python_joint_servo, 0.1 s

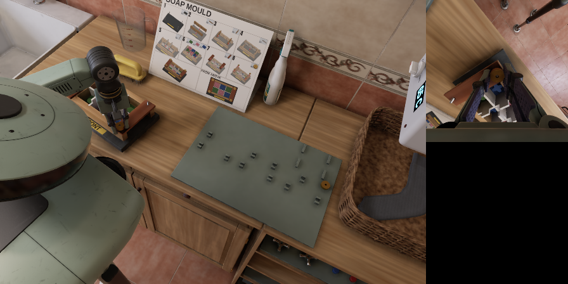R joints -111 105 57 134 55 101 93, 444 171 98, 0 0 -100, -82 57 0, 25. Torso joints 603. Base. Camera 71 -371 911, 50 27 -82, 56 -82 7
arm.servo_j([-1.934, 1.838, 0.989, 2.347, 0.963, 1.767, 1.621])
arm.gripper.move(0.025)
torso.move(0.603)
base.move(0.000, 0.000, 0.000)

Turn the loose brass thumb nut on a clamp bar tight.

arm.servo_j([-1.929, 1.829, 0.988, 2.348, 0.968, 1.775, 2.095])
arm.gripper.move(0.000)
